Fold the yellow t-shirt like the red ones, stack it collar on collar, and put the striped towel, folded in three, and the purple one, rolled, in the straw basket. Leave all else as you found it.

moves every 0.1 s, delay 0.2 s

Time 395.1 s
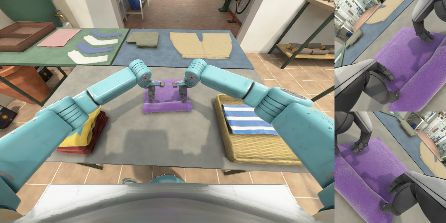C556 R523623354503597475487525596032t515523624i521570625m504571625e582566296 L479623353499597476496476403033t515477624i521429625m504429625e422574293 E500556

hold
hold
hold
R500499498501500500500 L500499497501500500500
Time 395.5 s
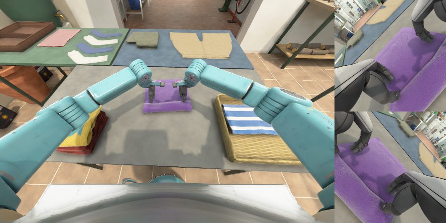C556 R523623355503597476487524596032t515523624i521570625m504571625e581566296 L479623354498597476496476403033t515477624i521429625m504429625e423574293 E500556

R500497495503499500500 L501497494503500499500
R500494491506499501500 L501494490506500499500
R500492487509499502500 L501492486509501500500
R501491483512499502500 L501492480512501500500
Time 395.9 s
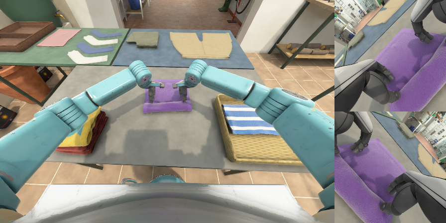C556 R522622353503598479486521597032t515523624i521570625m504571625e582566295 L479622352499598479496479402033t515477624i521429625m504429625e422574293 E500556

R501491478513499502500 L501491476514501499500
R501492475514499502500 L502493473514502499500
R501495473514498502500e521506484 L502495471514502499500
R501497471514498502500e519507484 L502496471514501499500
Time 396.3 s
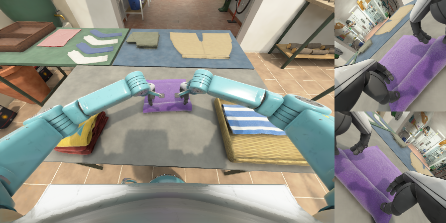C556 R523618346500600497484503599032t515523624i521570625m504571625e591568291 L479619344500600498495498400033t515477624i521429625m504429625e414577288 E500556

R500498471514499503500 L502497471514501499500
R500499474512499503500 L502499475512501499500e490508487
R501498479510499502500 L501499479510501500500
R501499485507499501500 L501499485507501500500
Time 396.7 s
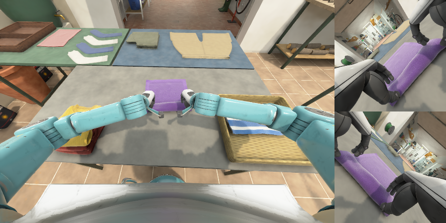C556 R523617335496598518483482597032t515523624i521570625m504571625e600572284 L480617333501598518493518402033t515477624i521429625m504429625e408582281 E500556

R500499491504499500500 L501499491504501500500
R500500496 L500500496502500500500
R500500499500500500500
hold
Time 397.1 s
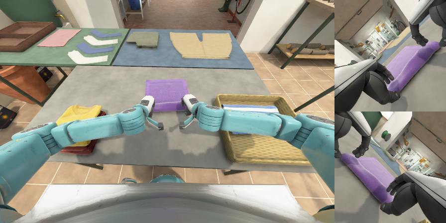C556 R523616330495596527481473594032t515523624i521570625m504571625e603575279 L481616328502596527491528404033t515477624i521429625m504429625e405584277 E500556

hold
Lt504498500i500496500m500499500
Lt527485498i501477500m500486503
Lt547465486i503455492m500459502
Lt548447469i505437476m500440493
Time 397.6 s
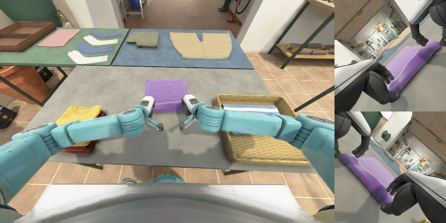C556 R523616330495596527482473594032t515523624i521570625m504571625e603575279 L481617328502596528492528404033t517476624i521427626m504429625e405585277 E500556

Lt524438457i504453476m500438479
Lt498448460
Lt486468476i501492493
Lt490486489i501493493m501490491
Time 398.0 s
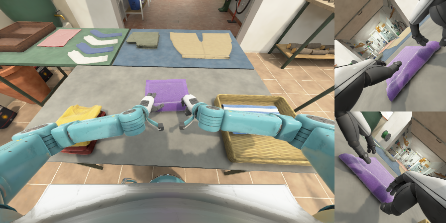C556 R523616330495596527482473594032t515523624i521570625m504571625e603575279 L481617328502596528492528404040t571419591i525365605m504364617e405585277 E500556

Lt493495497
Rt505502500i500505501 Lt496498500m500495495
Rt529516497i501524500m499513503 Lm500497497
Rt548536485i503551490m499541502 Lt499499500
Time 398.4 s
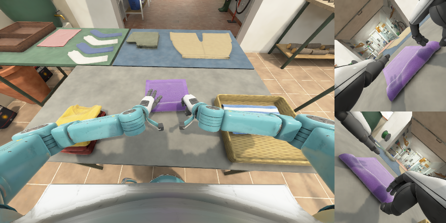C556 R523616330495596527482473594032t515523624i521570625m504571625e603575279 L481616328502596528492528404029t558397574i526358599m505349604e405585277 E500556

Rt548554468i505561477m500561492
Rt522562456i504546477m501563479 Lt501500499
Rt494552461 Lt499500500
Rt485533475i501508493 Lt499500500
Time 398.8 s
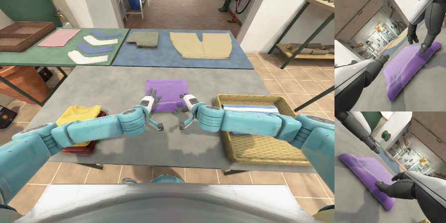C556 R523616330495596527482473594045t568562606i525625613m504619625e603575279 L481617328502596528492528404029t556396574i526358599m504346602e405585277 E500556

Rt490513490i501504495m500510490
Rt495504497i501504496m500507493
Rt498501501i501504495 Le499494505
L501500500e497484513
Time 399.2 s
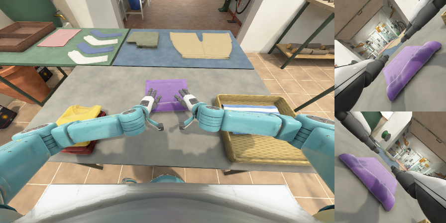C556 R523616330495596527482473594026t558603574i526640601m505650606e603575279 L481617328502596528492528404029t555396574i526358599m504346602e405585277 E500556

Ri500502497 Le496477517
Ri500502497 Le497474518
Le498474518
Le500473518
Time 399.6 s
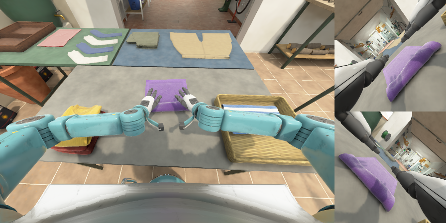C556 R523616330495596527482473594028t556604574i527641600m505653602e603575279 L481617328502596528492528404029t555396574i526358599m504346602e404579281 E500556

Le501475515
L500500500
hold
hold
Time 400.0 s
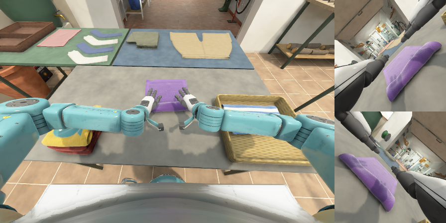C556 R523616330495596527482473594028t556604574i527641600m505653602e603575279 L481617328502596528492528404029t555396574i526357598m504346602e404568288 E500556

Li500498498
hold
Li500498497
R500502499501500500500 L500502499
R500506498502500500500 L500505498501500500500i500500499
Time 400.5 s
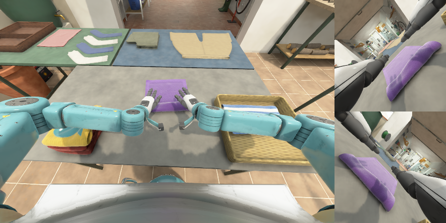C556 R523617330495596527482473594028t556604574i527641600m505653602e603575279 L481617328502596528492528404030t555396574i526356597m504346602e405568289 E500556

R500511496503500501500 L500511496503500500500i500501501
R501516495505500501500 L500516495506500499500
R501522493507500501500 L500522493507500499500e502514494
R500526492508500502500 L500525492508500499500e504516493
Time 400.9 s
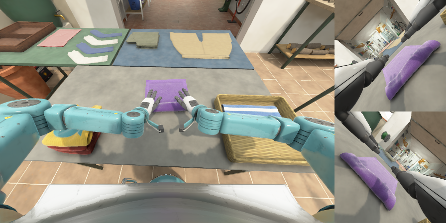C556 R523619329494595529482470594028t556604574i527641600m505653602e603577278 L481619327502595530492530405030t555396574i526356596m504346602e405569288 E500556

R501525492508500502500 L500525492508500500500e505517492
R501523492507500501500 L501523492507500500500
R500517494505500501500e499508492 L501517494505500499500
R500511496503500501500 L500511496504500499500
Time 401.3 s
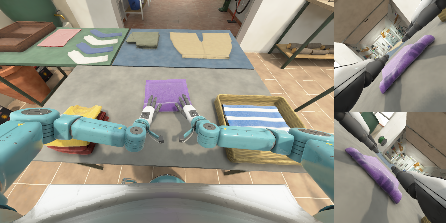C556 R523628326492592539483460590028t556604574i527641600m505653602e603583271 L481629324503592540492540409030t555396574i526357597m504346602e406576285 E500556

R500505498502500500500 L500506498
hold
hold
hold
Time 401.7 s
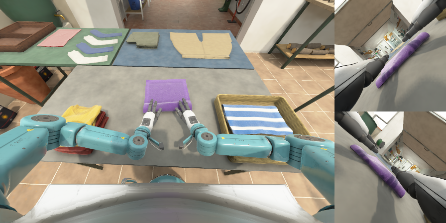C556 R523634325491589544483455588028t556604574i527641600m505653602e603586269 L481634323504589546493546411030t555396574i526357597m504346602e407580282 E500556

R500501500 L500501500
R500502500499500500500 L500503499499500500500
R500503499498500500500 L500507498498500500500
R500504498498500500500 L500510498498500500500
R500506498498500499500 L500512499498500501500
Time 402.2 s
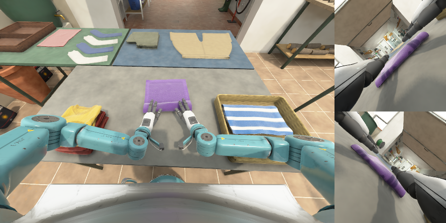C556 R523634324492589544483455588028t556604574i527641600m505653602e603586269 L481635322504589545493545411030t555396574i526357597m504346602e407580282 E500556

R500508500497500499500 L500512500497500501500
R500508504 L500511503
R500506508 L499509508e502498503
R500505511 L499505511
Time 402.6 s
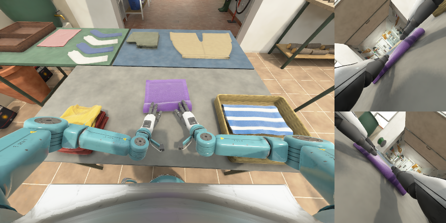C556 R523637324492591541483458589028t556604574i527641600m505653602e602587269 L481639322503591542492542410030t555396574i526357597m504346602e408582282 E500556

R499503513 L499502514
R499502515 L499501516
R499501516501500500500 L499501516501500500500
R500501516i500503496e496497508 L499500516
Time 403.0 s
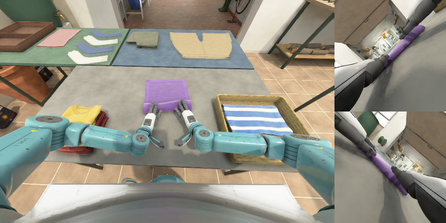C556 R523639328492591540483459590028t556604574i527641600m505653602e601587270 L481642326503591541492541409030t555396574i526357597m504346602e409581283 E500556

R500501516501500501500i500503497e496496508 L500499516501500499500
R499500516 L499499516
R499500516501500500500 L499499515501500500500
R499500515501500500500i500502497 L499499515
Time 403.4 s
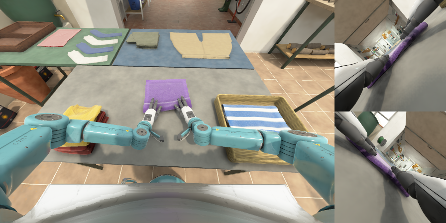C556 R523639335492591541483458589029t556604574i527642599m505653602e599586273 L480642333503591542492542410030t555396574i526357597m504346602e410580284 E500556

R499500515i500501499 L499499516501500500500e503495506
R499499514i500499500 L500499514
R499500512501500500500 L499499512
R500500508i500499501 L499499508
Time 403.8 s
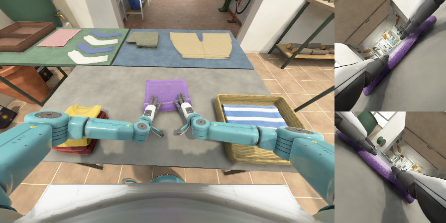C556 R522639341492590542483457589030t556604574i527645596m505653602e597585275 L480642340503590543492543410030t555396574i526357597m504346602e410578286 E500556

R500500505 L499500505
hold
R500500501 L500500501
hold
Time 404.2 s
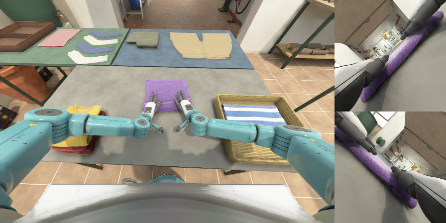C556 R522639345492590543483456588030t556604574i527644597m505653602e596585276 L480641343503590543492543410030t555396574i526357597m504346602e411578286 E500556

hold
L500501501
R500501501 L500502501
R500502503 L500503503
R500502505 L500504506
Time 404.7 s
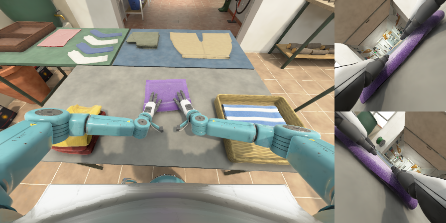C556 R522639346492590543483456588030t556604574i527644597m505653602e596585276 L480642344503590543492544410030t555396574i526357597m504346602e411578287 E500556

R500501507 L500503510
R499501508 L500502512
R499501509 L499501513
R499500510 L499500513
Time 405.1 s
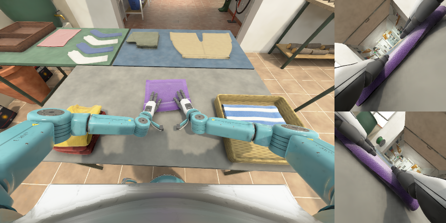C556 R522640348492590543483456588030t556604574i527644597m505653602e595585277 L480643347503590543492543410030t555396574i526357597m504346602e412578287 E500556

R500500511e496496506 L499500514e504495505
R500500510e496496506 L499500514
R500501509e496497505 L499500514
R499500509 L500499513
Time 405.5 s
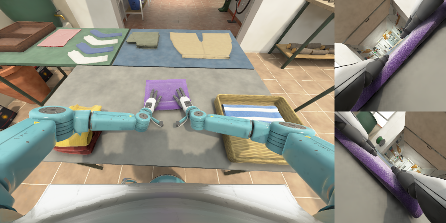C556 R522640352492590543483456588030t556604574i527644597m505653602e593584279 L479643353503590543492544410030t555396574i526357597m504346602e414577288 E500556

R499500509 L499499512
R500500508 L499499510
R500500505 L499500507
R500500503 L500500505
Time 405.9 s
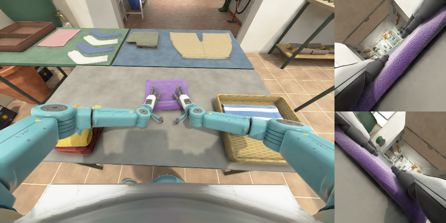C556 R522640356492590543483456588030t556604574i527644597m505653602e591583281 L479643358503590543492543410030t555396574i526357597m504346602e416576290 E500556

hold
hold
hold
R499497500 L500497500
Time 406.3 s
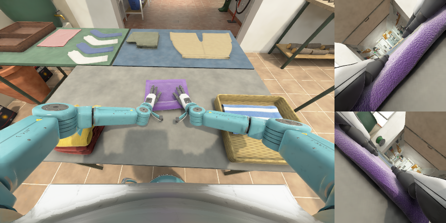C556 R522640357492590543483456588030t556604574i527644597m505653602e591583281 L479643360503590543492543410030t555396574i526357597m504346602e416576290 E500556

R500494500499500500500 L500493500
R500490500498500500500 L500487499499500500500
R500486499497500499500 L500482498497500500500
R501481497495501499500 L500477496495500500500e491482507
R501478495493501499500 L500474492493499501500e491478508
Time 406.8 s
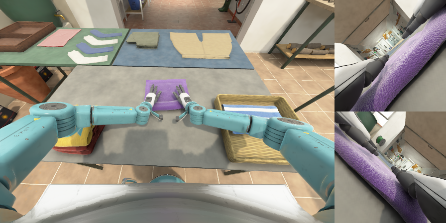C556 R521638357492590542483457589030t556604574i527644597m505653602e591582282 L479640359503590543492543410030t555396574i526357597m504346602e415574290 E500556

R501476493491501499500 L500473488491499501500
R501475491489502498500 L500473485489498501500
R501475489488502498500e504478511 L500475483487498501500
R501476489488502498500 L500476483487498501500
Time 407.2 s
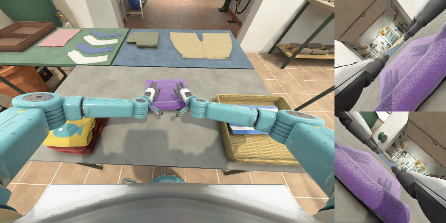C556 R522629355493594533483466593029t556604574i527644597m505653602e594576285 L479629356502594534493534406030t555396574i526357597m504346602e411566293 E500556

R501479490489502498500 L501479485489498501500
R501483492491501498500 L501483488491499501500
R500488495494501499500 L500488492493499500500
R501493497496501499500 L499493495496499500500
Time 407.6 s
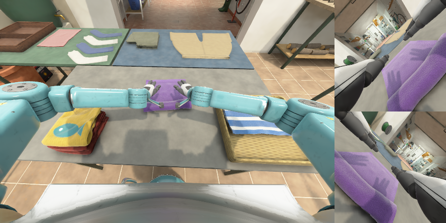C556 R523620350497598517486483597029t556604574i527644597m505653602e595568289 L479620348501598518496518402030t555396574i526357597m504347602e409559295 E500556

R500496498 L500496498
R500498500499500500500 Le501495502
hold
hold
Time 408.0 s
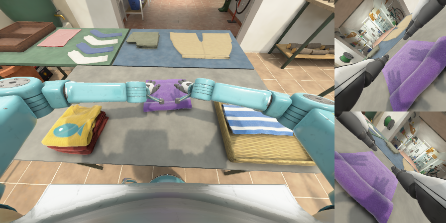C556 R523616348499599511486489598029t556604574i527644597m505653602e595566290 L479616346500599511497511401030t555396574i526357597m504347602e409556296 E500556

hold
Lt503502501i500502502
Lt519519512i498509511m500507507
Lt522548530i497518517m500518515
Lt501577545i496527521m500534521
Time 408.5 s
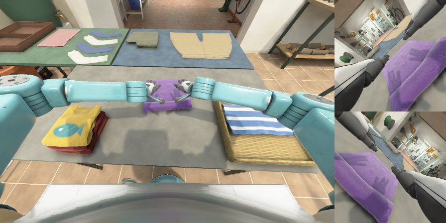C556 R523616348498599510486490599029t556604574i527644597m505653602e595565290 L479616346500599511497511401030t557397575i526358598m504347602e409555296 E500556

Lt458592541i496526517m500536517
Lt445575524i498519511m500527510
Lt455545507i499512506m500516503
Lt479522497
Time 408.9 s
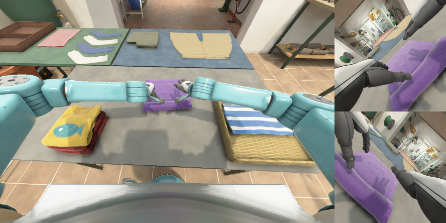C556 R523616348498599510486490599029t556604574i527644597m505653602e595565290 L479616346500599511497511401081t553480624i522386620m504383624e409555296 E500556

Lt489509497
Rt503498501i500498502 Lt493504499
Rt518481511i498490510m500494506
Rt521452530i496478520m500483515
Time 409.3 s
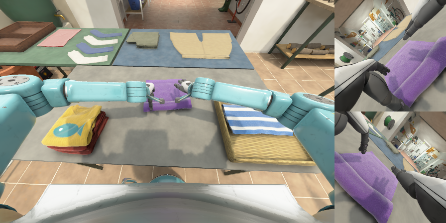C556 R523616348498599510486490599029t556604574i527644597m505653602e595565290 L479616346500599511497511401096t519512623i521394624m504393625e409555296 E500556

Rt501424544i495470522m500466520 Lt499500500
Rt458408541i496471518m500463517
Rt445425524m499473510
Rt455454506m499484503
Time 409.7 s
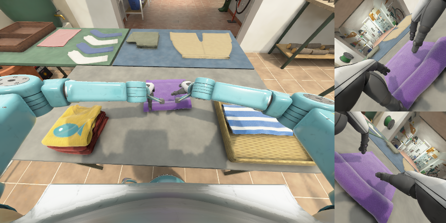C556 R523616348498599510486490599058t574551609i522619618m505629620e595565290 L479616346500599511497511401096t515512623i521394624m504393625e409555296 E500556

Rt479478497
Rt491491498m500496500
Rt493496499
hold
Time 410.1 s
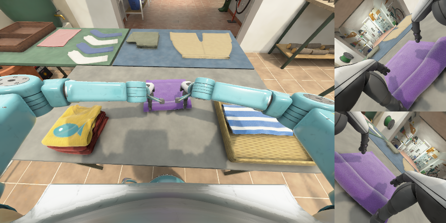C556 R523616348498599510486490599096t521489624i521604625m504607625e595565290 L479616346500599511497511401096t515512623i521394624m504393625e409555296 E500556

hold
hold
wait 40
R500503500t499508502i500497501m500496500 L500503499t500492501i500507501m500504500
R500506499501500500500t499509502i500495501m500495500 L500507498t500491501i500509501m500505500
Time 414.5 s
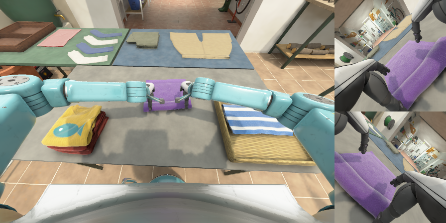C556 R523616348498599510486490599096t516488623i521604625m504607625e595565290 L479616346500599511497511401096t515512623i521394624m504393625e409555296 E500556

R500510499t500508501i500496500m500495500 L500510498t500491501i500508501
R500512499502500500500t500505500m500495500 L500512498t500494500i500506500m500505500
R500513500t500503500m500495500 L500513498t500494500i500505500m500505500
R500513500t500504500m500495500 L500513498t500494500i500505500m500505500
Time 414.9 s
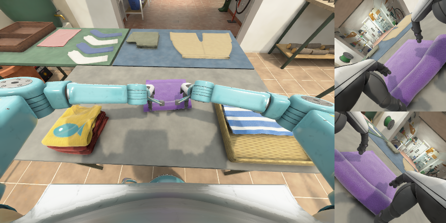C556 R523619348499599511486489598087t515496625i521596627m504602625e595567290 L479619345500599511496511401088t516503624i521403625m505398625e409557295 E500556

R500513499501500500500t500504500i500508498m500495500 L500513498t500494500i500505500m500505500
R500512499m500495500 L500513498t500493500i500505500m500505500
R500510500502500500500t500504500m500495500e500503499 L500511498i500505500m500505500
R500509500t500504500m500495500 L500510498t500495500i500505500m500505500
